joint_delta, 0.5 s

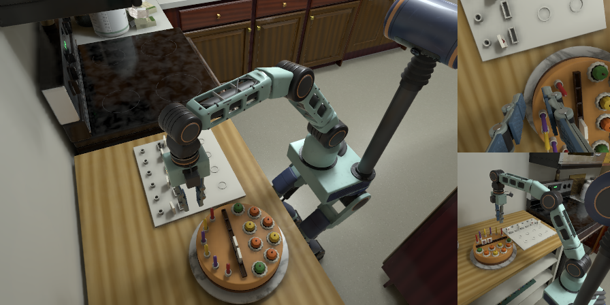R joints -5 33 16 55 -8 93 -71, 582 137 1063, 0 1 -100, -100 1 0, 28. Torso joints 229. Base. Camera 672 581 1759, -27 -61 -75, -92 39 1

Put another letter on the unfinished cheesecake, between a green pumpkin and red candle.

R592546493533494419362500 B500500500
